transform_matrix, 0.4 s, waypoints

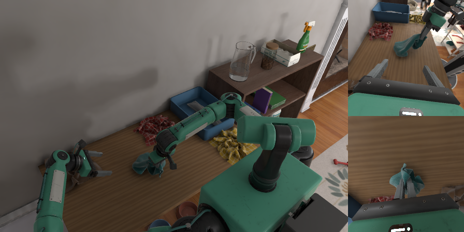R 522 35 114, 25 1 -97, -1 100 1, 8. L 623 254 179, -7 -82 -58, -99 13 -7, 100. Base. Camera -157 535 1158, 57 -49 -66, -62 -78 4
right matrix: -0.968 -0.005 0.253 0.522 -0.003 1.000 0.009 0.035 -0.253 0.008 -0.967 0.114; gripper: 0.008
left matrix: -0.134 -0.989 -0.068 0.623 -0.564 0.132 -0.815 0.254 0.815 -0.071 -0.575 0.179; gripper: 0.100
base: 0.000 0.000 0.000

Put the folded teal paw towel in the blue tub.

right matrix: -0.965 -0.006 0.261 0.472 -0.005 1.000 0.006 0.035 -0.261 0.005 -0.965 0.070; gripper: 0.006
left matrix: -0.134 -0.989 -0.068 0.623 -0.564 0.132 -0.815 0.254 0.815 -0.071 -0.576 0.179
